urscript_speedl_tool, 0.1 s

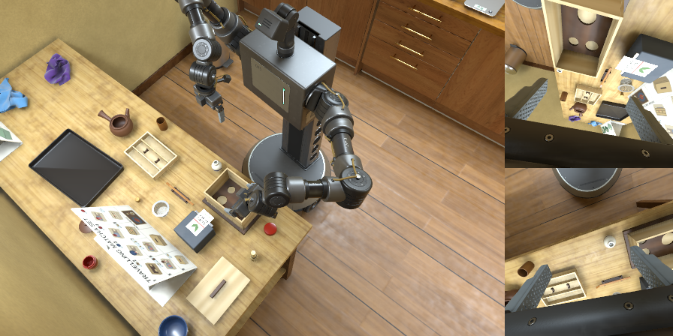R -215 1147 862, 0 100 0, 68 0 -73, 110. L -108 1202 511, -43 79 43, -66 4 -75, 110. Base. Camera 1453, -4 88 47, 100 5 0

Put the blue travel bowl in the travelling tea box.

speedl(in_tool([0.000, 0.000, 0.000, 0.00, 0.00, 0.00]), a=5) # right
rq_move(0) # right
speedl(in_tool([0.091, -0.019, -0.034, -0.04, 0.59, 0.23]), a=5) # left
rq_move(0) # left
set_base([0.000, 0.000, 0.00])
